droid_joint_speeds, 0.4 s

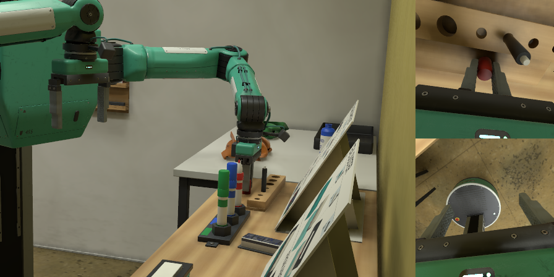R joints 106 50 -86 122 -73 98 -107, 458 -201 255, 0 0 -100, 0 -100 0, 110. L joints 93 58 -107 108 87 -76 69, 543 317 32, 0 0 -100, 32 -95 0, 23. Torso joints 529. Base. Camera 1360 -1026 453, -57 80 -19, 81 58 4

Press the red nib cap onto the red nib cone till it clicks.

[0.00, 0.00, 0.00, 0.00, 0.00, 0.00, 0.00, 0.00, 0.10, 0.03, 0.08, 0.05, 0.10, -0.15, -0.01, 0.88, 0.000, 0.000, 0.000, 0.000]
